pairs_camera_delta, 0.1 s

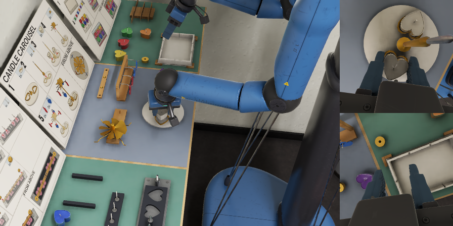R -4 -292 1714, -40 56 73, 31 -67 68, 40. L -26 -9 1549, -9 35 93, 99 -8 12, 38. Base. Camera 1954, 3 -71 -70

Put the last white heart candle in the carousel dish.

R: position x=+0 y=+0 z=+0 rotation rx=-0.1 ry=+0.1 rz=+0.0 | L: position x=+1 y=+7 z=+7 rotation rx=-0.4 ry=+0.3 rz=+0.3 grip=-4 | base forward=+0 left=+0 turn_left=+0.0
